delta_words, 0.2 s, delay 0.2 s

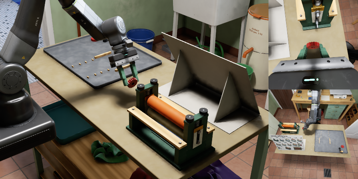R -22 773 1354, 28 87 -40, -82 0 -58, 42. Base. Camera 890, -1 51 86, 100 1 0

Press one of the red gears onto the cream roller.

R right 12 up 3 near 60 tipnear 11 ccw 2 tipright 8 close 10 B500500500
